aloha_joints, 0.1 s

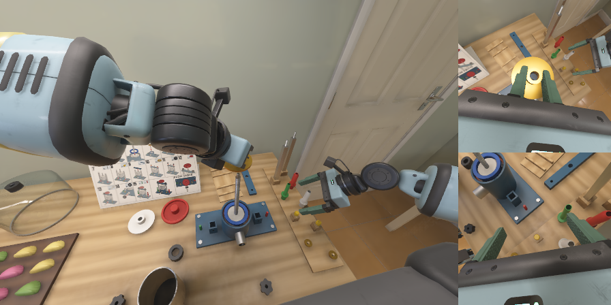R joints 66 87 -63 119 108 -39 -45, 427 -330 908, 34 58 -74, 87 -50 1, 110. L joints 142 14 -102 113 76 -52 65, 457 -96 1110, 47 -48 -74, -71 -70 0, 26. Torso joints 439. Base. Head -12 40. Camera 179 -17 1360, 75 -16 -64, -21 -98 0
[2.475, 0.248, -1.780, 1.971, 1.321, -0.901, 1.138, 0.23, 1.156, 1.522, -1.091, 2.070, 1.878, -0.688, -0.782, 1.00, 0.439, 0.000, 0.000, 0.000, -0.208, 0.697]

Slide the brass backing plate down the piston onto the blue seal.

[2.474, 0.239, -1.788, 2.037, 1.261, -0.921, 1.235, 0.18, 1.156, 1.521, -1.091, 2.070, 1.877, -0.689, -0.780, 1.00, 0.438, 0.000, 0.000, 0.000, -0.210, 0.696]
